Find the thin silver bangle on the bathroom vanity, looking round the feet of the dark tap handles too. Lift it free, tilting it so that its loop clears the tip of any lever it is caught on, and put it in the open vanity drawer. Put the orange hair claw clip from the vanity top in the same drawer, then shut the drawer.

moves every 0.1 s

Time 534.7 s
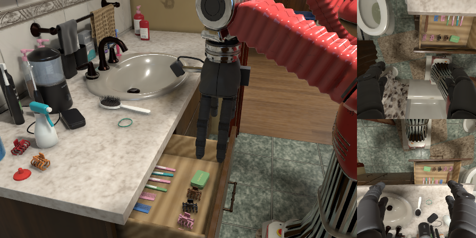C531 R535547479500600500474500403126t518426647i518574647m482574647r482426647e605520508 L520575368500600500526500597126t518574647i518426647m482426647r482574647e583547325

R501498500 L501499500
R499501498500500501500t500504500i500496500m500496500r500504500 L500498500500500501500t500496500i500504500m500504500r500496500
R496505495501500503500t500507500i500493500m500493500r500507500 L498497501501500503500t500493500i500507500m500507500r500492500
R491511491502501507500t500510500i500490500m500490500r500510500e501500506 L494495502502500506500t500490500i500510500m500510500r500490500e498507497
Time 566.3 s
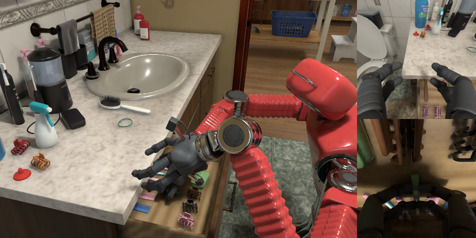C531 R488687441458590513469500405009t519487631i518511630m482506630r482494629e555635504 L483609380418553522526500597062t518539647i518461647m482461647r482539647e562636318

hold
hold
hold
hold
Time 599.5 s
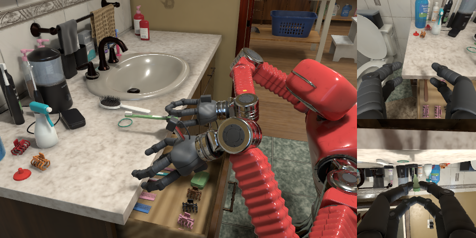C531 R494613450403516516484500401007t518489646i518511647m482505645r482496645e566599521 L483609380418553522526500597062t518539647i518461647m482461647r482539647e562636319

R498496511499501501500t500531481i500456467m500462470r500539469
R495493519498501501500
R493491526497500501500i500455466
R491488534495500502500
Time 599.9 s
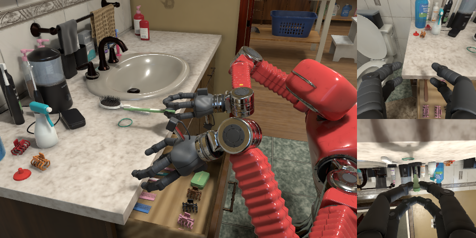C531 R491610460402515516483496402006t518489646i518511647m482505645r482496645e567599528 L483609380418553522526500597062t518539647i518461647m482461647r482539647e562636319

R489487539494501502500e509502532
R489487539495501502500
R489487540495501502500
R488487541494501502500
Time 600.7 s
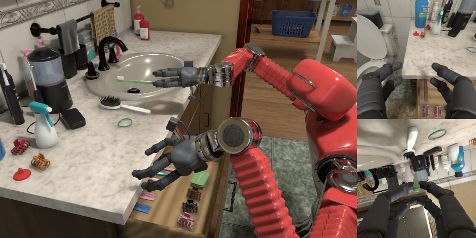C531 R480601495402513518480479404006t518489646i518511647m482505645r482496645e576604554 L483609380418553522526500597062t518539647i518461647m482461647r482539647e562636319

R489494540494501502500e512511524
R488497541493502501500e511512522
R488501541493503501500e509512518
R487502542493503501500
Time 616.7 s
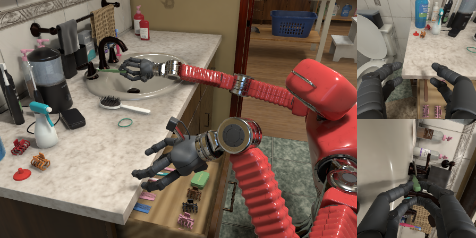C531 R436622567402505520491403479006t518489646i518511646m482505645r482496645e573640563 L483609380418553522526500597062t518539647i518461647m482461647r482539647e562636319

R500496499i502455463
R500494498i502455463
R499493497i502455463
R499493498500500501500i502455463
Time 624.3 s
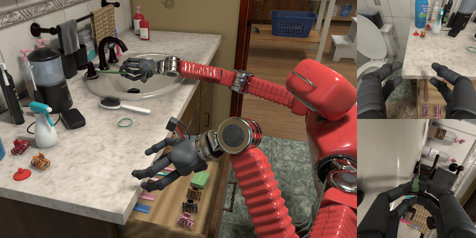C531 R436623567404515525477407470006t518488647i518510646m482505645r482496645e572635561 L483609380418553522526500597062t518539647i518461647m482461647r482539647e562636319

R501498498488501504500
R501497499492501503500
R501498500496500502500
R500498499499500501500
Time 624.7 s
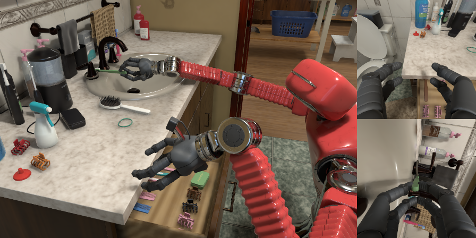C531 R436623567404514524481403483006t518488647i518510646m482505645r482496645e571637561 L483609380418553522526500597062t518539647i518461647m482461647r482539647e562636319

hold
hold
R501498500
hold
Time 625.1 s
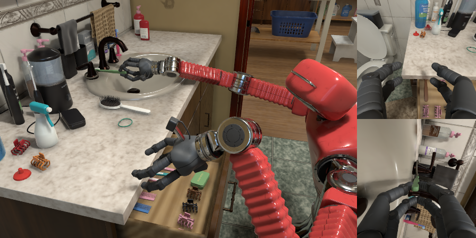C531 R436623567404514524481403482006t518488647i518510646m482505645r482496645e571637561 L483609380418553522526500597062t518539647i518461647m482461647r482539647e562636319

Ri501457469
hold
R501498501
R502498503
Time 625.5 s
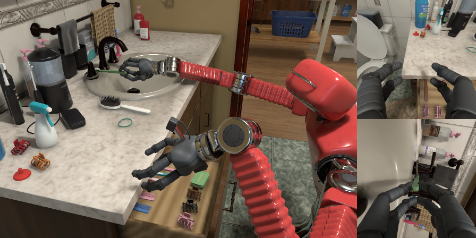C531 R436623567404514524481403482006t518488647i518510646m482505645r482496645e571637561 L483609380418553522526500597062t518539647i518461647m482461647r482539647e562636319

R503498505
R503499506
R502500505
R502501504501500500500
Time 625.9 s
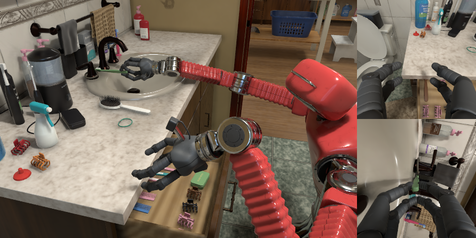C531 R437623569404514524481403482006t518488647i518510646m482505645r482496645e572637562 L483609380418553522526500597062t518539647i518461647m482461647r482539647e562636319

R502502503502500499500
R501503501503500499500
R501501500
hold
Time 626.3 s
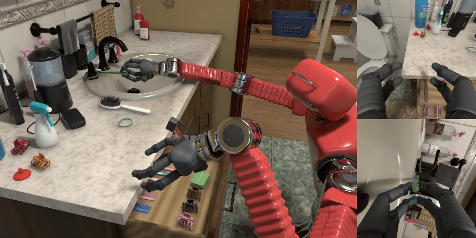C531 R437625570404515524480404479006t518488647i518510646m482505645r482496645e572638563 L483609380418553522526500597062t518539647i518461647m482461647r482539647e562636319

R501498500
hold
hold
R500498498503498499500
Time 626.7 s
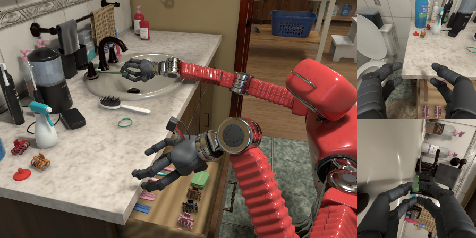C531 R437625570404515524480404479006t518488647i518510646m482505645r482496645e572638563 L483609380418553522526500597062t518539647i518461647m482461647r482539647e562636319

R499497496506497498500
R499497496505497498500
R498497495503498498500
R499497496t501533479i501457469
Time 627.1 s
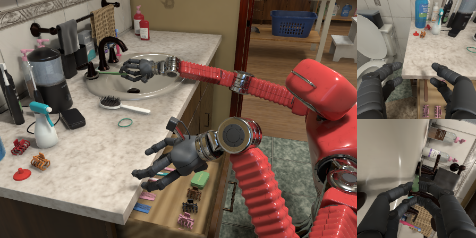C531 R436625568404516522478406472006t518488647i518510646m482505645r482496645e572636562 L483609380418553522526500597062t518539647i518461647m482461647r482539647e562636319

R500496496500500500500
R500495498498500501500
R500495498496500502500
R500494498496500502500
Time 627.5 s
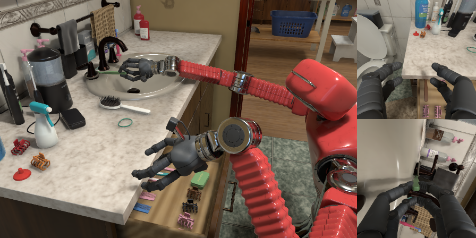C531 R436623567404515521479405475006t519488646i518510646m482505645r482496645e571636561 L483609380418553522526500597062t518539647i518461647m482461647r482539647e562636319

R501494498496501501500
R501493498497501501500
R500493498498500501500
R500494498
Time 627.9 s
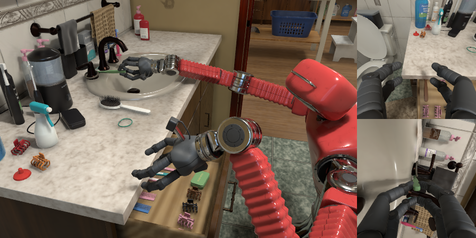C531 R435621567404515521480404479006t519489646i518511647m482505645r482496645e571635560 L483609380418553522526500597062t518539647i518461647m482461647r482539647e562636319

R501494498499500501500
R501495499499500501500t499531480i501456467
R501496500
hold
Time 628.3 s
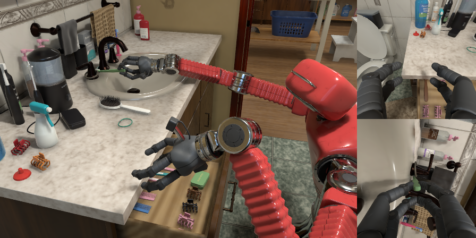C531 R435620566403515521481404480006t518489646i518511647m482505645r482496645e571635560 L483609380418553522526500597062t518539647i518461647m482461647r482539647e562636319

hold
hold
R500497500500499502500
R500496501500498503500
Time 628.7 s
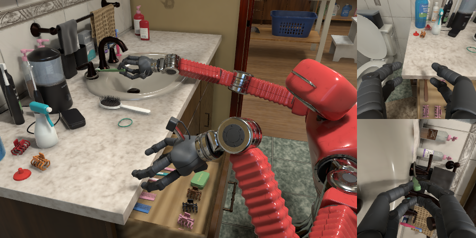C531 R435620566403513520483404480006t518489646i518511647m482505645r482496645e571635560 L483609380418553522526500597062t518539647i518461647m482461647r482539647e562636319

R501495502501497503500
R501495502501497503500
R501496501501498503500
hold
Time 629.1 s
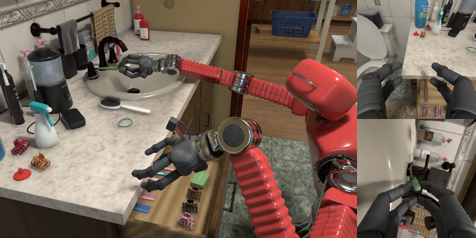C531 R435619567402509517487403479006t518489646i518511647m482505645r482496645e572636561 L483609380418553522526500597062t518539647i518461647m482461647r482539647e562636319

hold
hold
hold
R500497501502499499500
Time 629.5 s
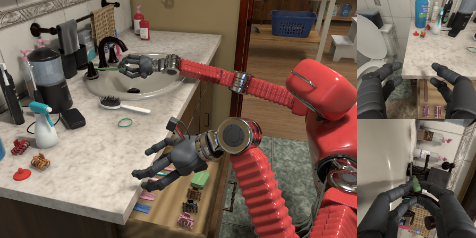C531 R435619567402509517487403478006t518489646i518511647m482505645r482496645e572636562 L483609380418553522526500597062t518539647i518461647m482461647r482539647e562636319

R501495502505499498500
R502493504510499497500
R502491506514498496500
R502490507516498495500e503483500
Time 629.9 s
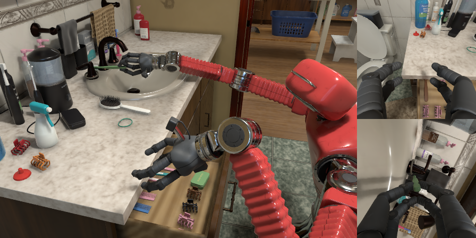C531 R435617569402511516483408465006t518489646i518511647m482505645r482496645e572633562 L483609380418553522526500597062t518539647i518461647m482461647r482539647e562636319

R502490506517498495500
R501491505518498494500
R500493503517498494500
R501494500517498494500
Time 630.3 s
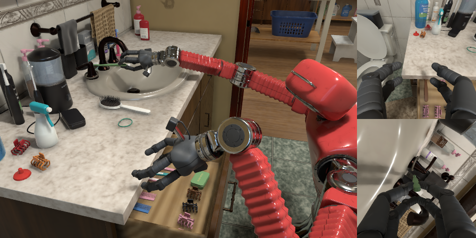C531 R435614571403515517478421443006t518489646i518511647m482505645r482496645e572626560 L483609380418553522526500597062t518539647i518461647m482461647r482539647e562636319

R501495499518498494500
R500495498517497494500
R500496498517497494500
R500496499517498495500
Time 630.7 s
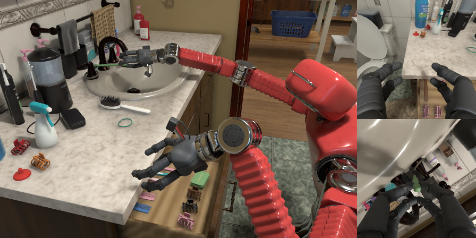C531 R435613570404519518474444421006t518489646i518511647m482505645r482496645e571623558 L483609380418553522526500597062t518539647i518461647m482461647r482539647e562636319

R500495498517498495500t501530481
R500496498518498494500
R501496498518498494500
R501496498517498495500
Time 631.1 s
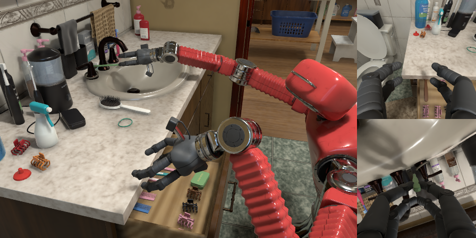C531 R435612570405522520473469409006t519489646i518511647m482505645r482496645e570621556 L483609380418553522526500597062t518539647i518461647m482461647r482539647e562636319

R500495499517498495500
R500496499517498494500
R500496498517498494500e497492492
R500497498517498495500e499492494
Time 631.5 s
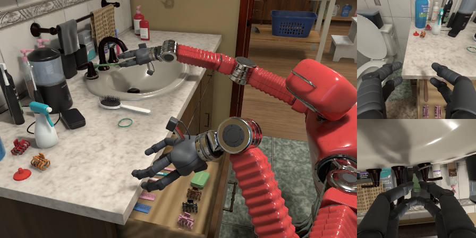C531 R435611569406524523475495403006t519489646i518511647m482505645r482496645e570618553 L483609380418553522526500597062t518539647i518461647m482461647r482539647e562636319

R501497498518497495500
R501499498517497494500
R500499498517497494500
R500498497517497495500
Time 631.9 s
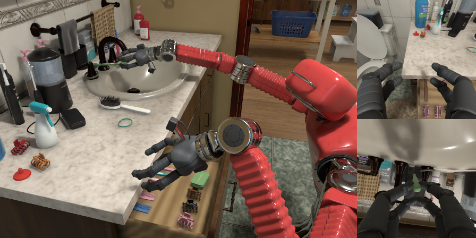C531 R434612569407526525479519404006t519489646i518511647m482505645r482496645e569616551 L483609380418553522526500597062t518539647i518461647m482461647r482539647e562636319

R500499498518497495500
R501499498517498495500
R501499498517498495500t499530482i501455466
R501500498517497495500
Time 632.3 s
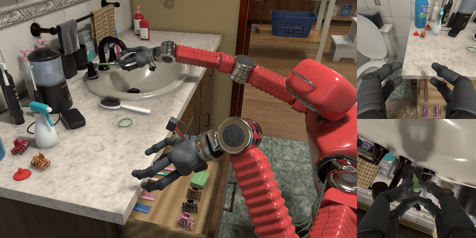C531 R434612568408526529486548413006t518489646i518511647m482505645r482496645e569616550 L483609380418553522526500597062t518539647i518461647m482461647r482539647e562636319

R500500498518497494500
R500499498518497494500
R500499497518497495500
R501500498517498495500
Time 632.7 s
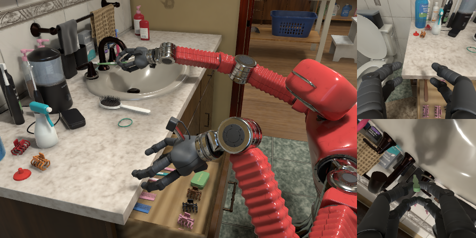C531 R434613567408525531495570429006t518489646i518511647m482505645r482496645e568615549 L483609380418553522526500597062t518539647i518461647m482461647r482539647e562636319

R501500498517498495500
R501500498517497495500
R501501499518497495500e501497500
R501502500517497495500
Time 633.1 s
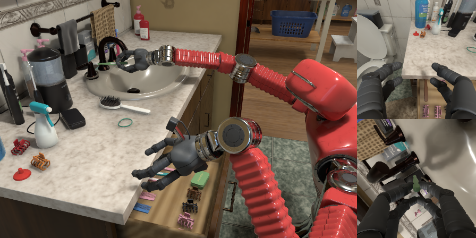C531 R434614567409523534503586449006t518489646i518511647m482505645r482496645e569614549 L483609380418553522526500597062t518539647i518461647m482461647r482539647e562636319

R501503499517497495500
R502504500517497495500
R502504500517497495500
R501503500517497495500
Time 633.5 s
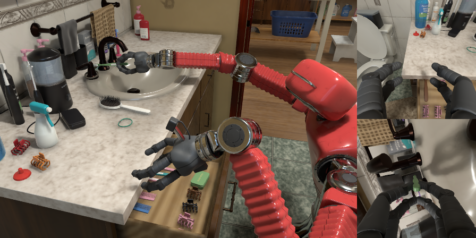C531 R434616567409521536512596473006t518489646i518511647m482505645r482496645e569614550 L483609380418553522526500597062t518539647i518461647m482461647r482539647e562636319

R501504500518497495500
R501504500518497495500
R502503500517497495500e500495500
R502503500517497495500
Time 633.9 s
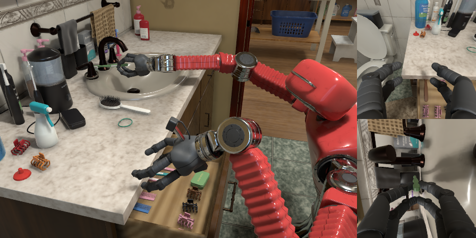C531 R434618567409519537520598500006t518489646i518511647m482505645r482496645e570613551 L483609380418553522526500597062t518539647i518461647m482461647r482539647e562636319

R502504500517498495500
R501507501516498495500
R501507501515498496500
R501507501513498497500
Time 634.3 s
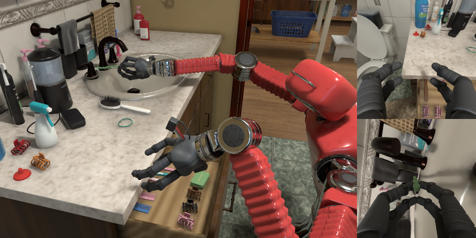C531 R435622567409516538526594523006t518489646i518511647m482505645r482496645e570613551 L483609380418553522526500597062t518539647i518461647m482461647r482539647e562636319

R501506501510498497500
R500502501507499498500
R501499501
hold
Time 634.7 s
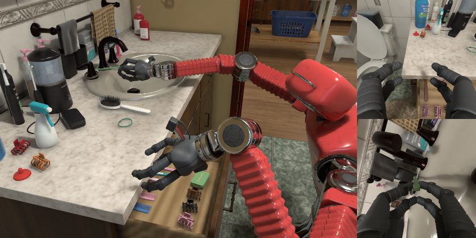C531 R435624568409515538528591531006t518489646i518511647m482505645r482496645e570613552 L483609380418553522526500597062t518539647i518461647m482461647r482539647e562636319

R501499500500500500500
hold
hold
hold
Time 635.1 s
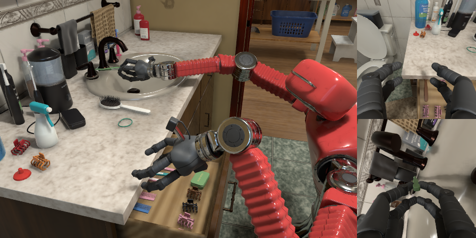C531 R435624568409515538528591531006t518489646i518511647m482505645r482496645e570613552 L483609380418553522526500597062t518539647i518461647m482461647r482539647e562636319

R501499499504500499500
R501501499507499498500
R500501498508499498500
R500501497507500498500
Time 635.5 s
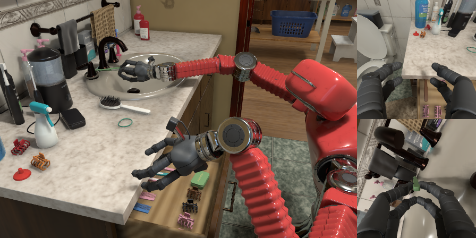C531 R434625567409513539530587540006t518489646i518511647m482505645r482496645e570613551 L483609380418553522526500597062t518539647i518461647m482461647r482539647e562636319

R500500496
R500499496502500500500
R500498495
R500498495
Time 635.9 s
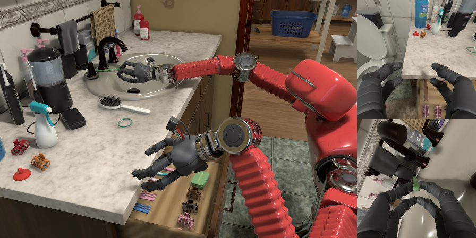C531 R434625565409513539530585543006t518489646i518511647m482505645r482496645e570613550 L483609380418553522526500597062t518539647i518461647m482461647r482539647e562636319

R500497496498500501500
R500496497495501502500
R500495497494501502500
R500495497494501502500
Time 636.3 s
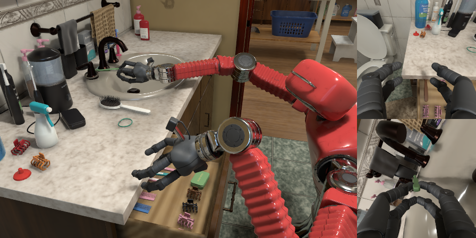C531 R434624564409513539529589536006t518489646i518511647m482505645r482496645e569613550 L483609380418553522526500597062t518539647i518461647m482461647r482539647e562636319

R500494497493501502500
R500494497493501503500
R501494498493501503500
R501495499493501503500
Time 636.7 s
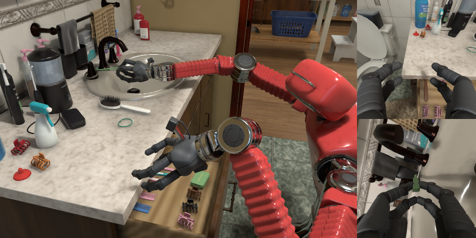C531 R434623563409514539526593526006t517489646i518511647m482505645r482496645e569613549 L483609380418553522526500597062t518539647i518461647m482461647r482539647e562636319

R500494499494501503500t501530482i499455465
R500494499496500503500
R501494498497500503500
R501494498
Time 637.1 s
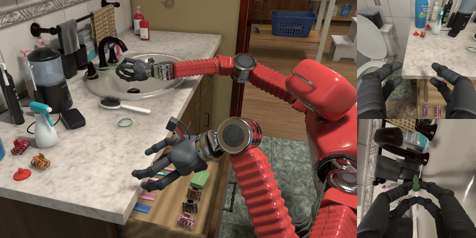C531 R433621563409513539523595521006t518489646i518511647m482505645r482496645e569614549 L483609380418553522526500597062t518539647i518461647m482461647r482539647e562636319

R501495499499500501500
hold
R501498500
hold
